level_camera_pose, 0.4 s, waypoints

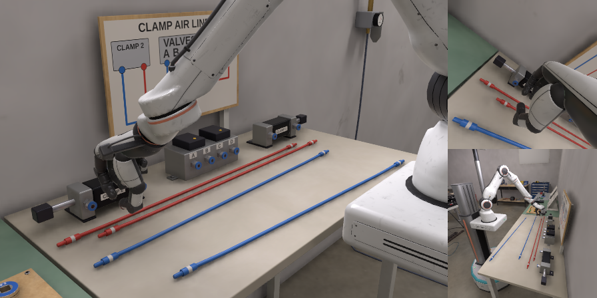R -217 410 799, -8 99 14, -69 -15 71, 10, tips 24 44 155, 25 89 157, 9 61 106, -14 57 94, -30 56 84. Base. Camera 473, 0 34 94, 100 1 0
R446603450492599514431485571010t500500500i500500500m500500500r500500500l500500500 B500500500

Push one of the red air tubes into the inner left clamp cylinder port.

R445605450488599513428483568010m500500501r500501500
